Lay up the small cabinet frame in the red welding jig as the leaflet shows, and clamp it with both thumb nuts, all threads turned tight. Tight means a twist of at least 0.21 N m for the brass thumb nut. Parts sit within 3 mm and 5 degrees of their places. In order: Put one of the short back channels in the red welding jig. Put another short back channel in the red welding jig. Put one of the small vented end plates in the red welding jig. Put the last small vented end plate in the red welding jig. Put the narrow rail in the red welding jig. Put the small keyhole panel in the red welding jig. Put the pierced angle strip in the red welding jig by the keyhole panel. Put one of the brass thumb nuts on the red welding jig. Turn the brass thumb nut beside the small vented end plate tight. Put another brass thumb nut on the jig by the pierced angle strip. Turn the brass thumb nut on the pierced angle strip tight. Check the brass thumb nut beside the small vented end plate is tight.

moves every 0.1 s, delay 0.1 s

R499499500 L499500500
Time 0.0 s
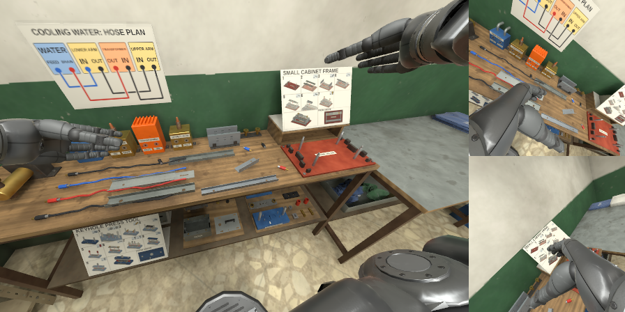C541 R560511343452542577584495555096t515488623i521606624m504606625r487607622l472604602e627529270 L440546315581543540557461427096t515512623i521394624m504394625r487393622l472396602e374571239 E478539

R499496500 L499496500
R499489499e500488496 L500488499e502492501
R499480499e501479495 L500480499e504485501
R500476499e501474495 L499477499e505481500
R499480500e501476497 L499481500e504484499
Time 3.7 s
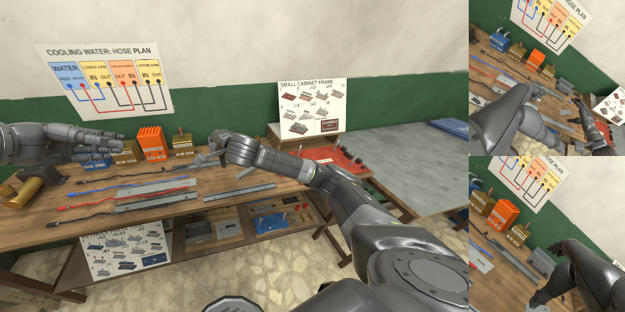C540 R486589362489590543462457582096t515488623i521606624m504606625r487607622l472604602e575587323 L439547317581543540557461428096t515512623i521394624m504394625r487393622l472396602e376574242 E478539

R496498496503501497500
hold
R501499499501500500500
hold
hold
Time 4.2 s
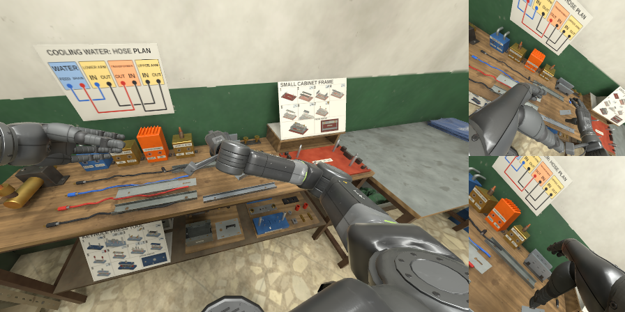C540 R484589361494587548460454579096t515488623i521606624m504606625r487607622l472604602e571587324 L439547317581543540557461428096t515512623i521394624m504394625r487393622l472396602e376574242 E478539

hold
R501499500
R499500499t500503501i500497501m500497500r500497500l500498501 L500498499t500497501i500503501m500503500r500503500l500502501
R493502497499500503500t500508501i500492501m500491500r500491500l500494503 L497492498499499503500t500492501i500508501m500509500r500509500l500506503
R484506494499500506500t500512501i500489501m500488500r500488500l500492504 L492487497498498506500t500488501i500511501m500512500r500512500l500508504
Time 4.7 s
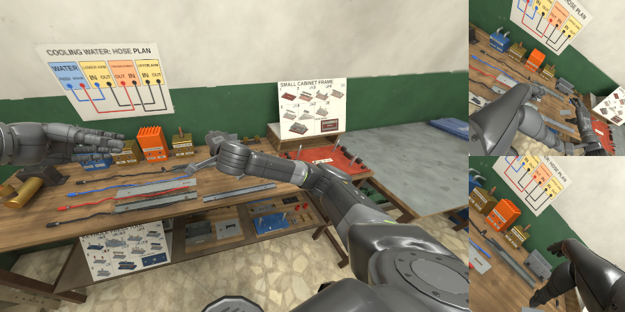C540 R483589361493587548460453579096t515490624i521604625m504604625r488604622l472603603e571587324 L439546317581543540557461428096t515510624i521396625m504396625r487395622l472397603e376574242 E478539

R471511491498500511500t500512500i500488500m500488500r500488500 L480486494496497511500t500488500i500512500m500512500r500512500
R460515487498500514500t500511500i500489500m500488500r500488500l501495502e472519496 L468490491494495514500t500489500i500511500m500512500r500512500l501505502
R451518485497500515500i500494500m500493500r500494500l501494503e466521494 L459495489494494517500t500488500i500511500m500512500r500512500l501508503
R448519485495499514500t500513500i500494500m500496500r500494500l500491503e462520492 L456501489493494518500t500487500i500511500m500512500r500512500l500512503
R447520485493499511500t500503500i500499500m500498500r500498500l500492502e459518490 L455505489493494518500t500495500i500501500m500501500r500505500e489481477
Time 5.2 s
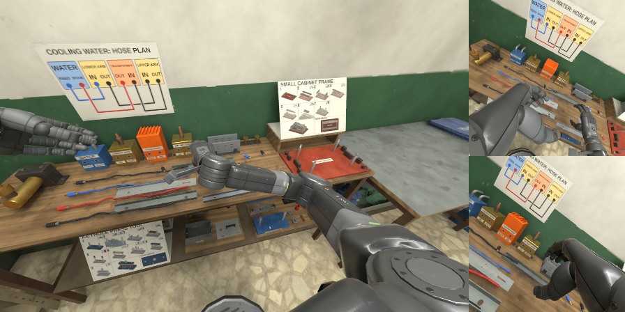C540 R464596355475586544470450581065t515507624i521587626m504587625r488587622l473592608e560594322 L424543314566563541570469435060t515491625i521416626m504416625r488416622l473409608e373564240 E478539

R448520485491500508500t500505500i500497500m500498500r500497500e456514490 L456508489493494518500t501481497i500508499m500504499r500504500l500508500e489481474
R449521486488500505500t501519497i500489499m500492499r500498500e453510489 L457510490493494518500t500498500i500504500m500504500r500503500l500502500e492486476
R449523487486501502500t500499500i500498500m500497500e451505488 L458511490493494519500t500495500i500505500m500504500l500503500e493487477
R451526488484502499500e449500487 L460513491493494519500t499506501i500500501m500502500l500502500e494487477
R453528488483502497500e449496486 L460514491493494519500i500499500m500501500
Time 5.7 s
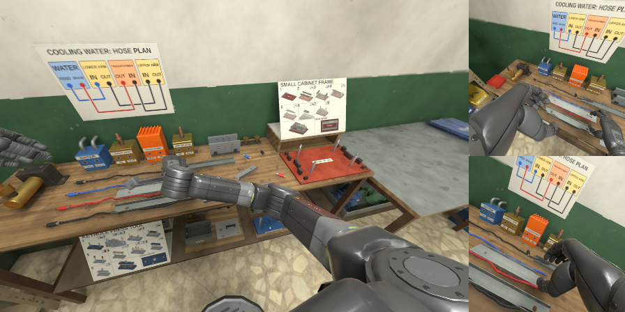C540 R437608348467591527475465590048t515518624i521580625m504581625r488584622l473585609e537601317 L400549309538585537583486446042t515480624i521424626m504422625r488422622l472420610e369556229 E478539

R460531490483503495500e455493487 L460515491493494518500i500499500
R469531493484503494500e464485494 L460515491493494518500
R483526497488503495500e479483501 L461517491493494518500
R493518500492502497500e490485505 L462519491493494519500
R500509500e497492503 L463520492493494519500i500501500
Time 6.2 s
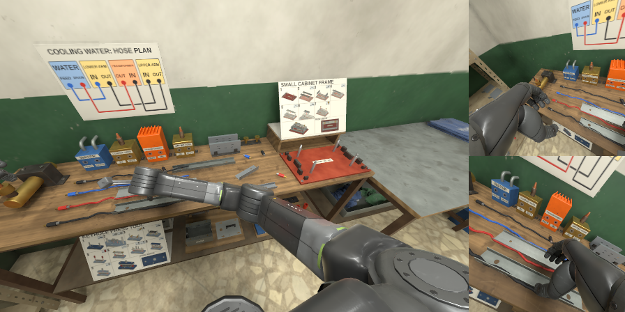C540 R422624344476597503478491597057t515511624i521583626m504582625r488584622l473585609e518596313 L378558305506596528589507456045t515483624i521423626m504423625r488423622l472421609e368554220 E478539

L463520492493494519500
L462521492493494518500
L463524491493494518500
L464526492493494518500
L467528493494494518500
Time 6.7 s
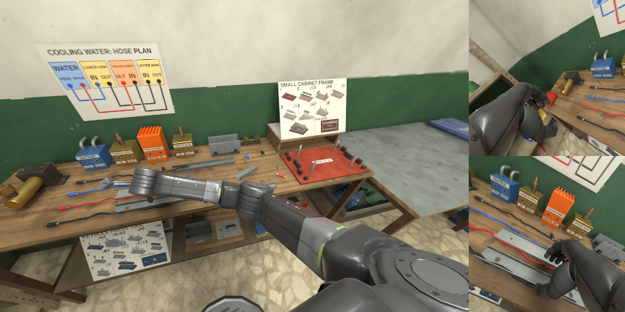C540 R421625344477597502478493597057t515511624i521583626m504582625r488584622l473585609e517594314 L357570300473595515587531462045t515483624i521424626m504423625r488423622l472421609e367557214 E478539

L470530494494494518500
L476529495494495516500
L485524497496496512500
L494516498498497508500
L500508499499499504500
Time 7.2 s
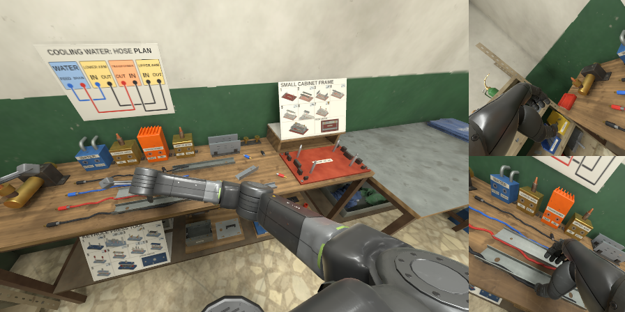C540 R421625344477597502478493597057t515511624i521583626m504582625r488584622l473585609e517594313 L343584298449586503580549466045t515483624i521424626m504423625r488423622l472421609e367562211 E478539

hold
hold
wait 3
R502498499 L502497499
L502496499
hold
